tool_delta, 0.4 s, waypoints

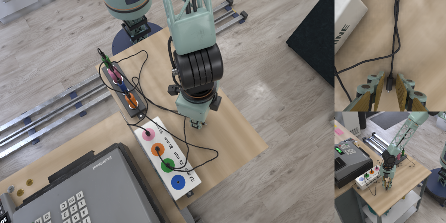R 88 679 202, 12 99 -5, 42 0 91, 26. Camera 705, -4 94 33, 100 4 0

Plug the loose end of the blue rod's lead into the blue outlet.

R500500501500500500474
